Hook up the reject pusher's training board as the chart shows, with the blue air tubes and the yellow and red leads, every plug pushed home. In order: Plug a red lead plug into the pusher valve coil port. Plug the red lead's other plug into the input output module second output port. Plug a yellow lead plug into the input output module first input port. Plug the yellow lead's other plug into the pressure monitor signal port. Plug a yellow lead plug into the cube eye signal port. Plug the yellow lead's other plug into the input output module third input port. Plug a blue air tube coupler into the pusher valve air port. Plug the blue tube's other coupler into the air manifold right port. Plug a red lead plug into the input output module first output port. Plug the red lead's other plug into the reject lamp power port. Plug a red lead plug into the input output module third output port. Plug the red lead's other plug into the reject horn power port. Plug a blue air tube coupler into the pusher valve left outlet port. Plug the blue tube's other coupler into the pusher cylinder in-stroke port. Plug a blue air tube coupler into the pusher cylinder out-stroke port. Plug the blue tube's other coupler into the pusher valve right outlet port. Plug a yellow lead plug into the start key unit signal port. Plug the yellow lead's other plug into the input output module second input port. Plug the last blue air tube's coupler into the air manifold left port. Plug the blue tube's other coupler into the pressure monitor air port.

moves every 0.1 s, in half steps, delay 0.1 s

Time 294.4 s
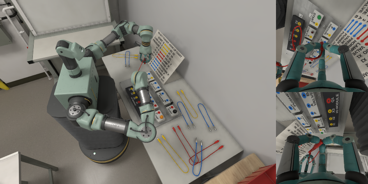C555 R504706404504588547406488531009t500485631i509506631m490507631e508675313 L517699458500600500513500599006t500511645i510494645m491495644e474664513

Lt502477485 B501498422
Lt502477485 B501498426
L498498498t502477485 B500498431
Lt502477485 B500498436
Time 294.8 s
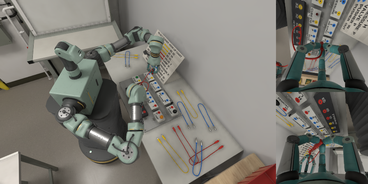C555 R505706381515588545415488552009t500485631i509506631m490507631e488675291 L529699431500600500534500594006t500511645i510494645m491495644e500664494

Lt502477485 B500498442
Lt502477485 B501499449
Lt502477485 B501499456
Lt502477485 B501499463
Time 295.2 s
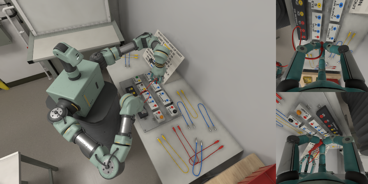C555 R502706365522588542425488564009t500485631i509506631m490507631e470675278 L534698410500600500549500587006t500511645i510494645m491495644e516664476

Lt502477485 B500499470
Lt502477485m526517477 B500500477
Lt502477485 B500500485
Lt502477485
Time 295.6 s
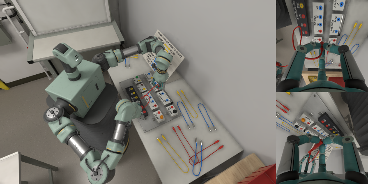C555 R500706357525588540430488570009t500485631i509506631m490507631e460675272 L535699399500600500556500583006t500511645i510494645m491495644e524664465

Lt502477485
Lt502477485
Lt502477485
Lt502477485
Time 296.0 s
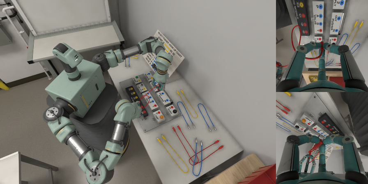C555 R500706356525588540430488571009t500485631i509506631m490507631e458675272 L536699398500600500556500583006t500511645i510494645m491495644e524664464

Lt502477485
Lt502477485
Lt502477485
Lt502477485
Lt502477485
Lt502477485
Lt502477485
Lt502477485
Lt502477485
R496504499 L496508499t502477485
R495512497 L495524497t502477485
R495526495 L497554492t502477485
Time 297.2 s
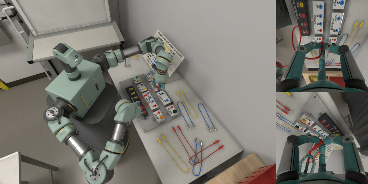C555 R500706356525588540430488571009t500485631i509506631m490507631e459675272 L535699398500600500556500583006t500511645i510494645m491495644e524664464

R495540493500502500500 L496580489500502500500t502477485
R492556489 L496610487t502477485
R492566487 L493628485t502477485
R492564487500502500500 L493630485500502500500t502477485
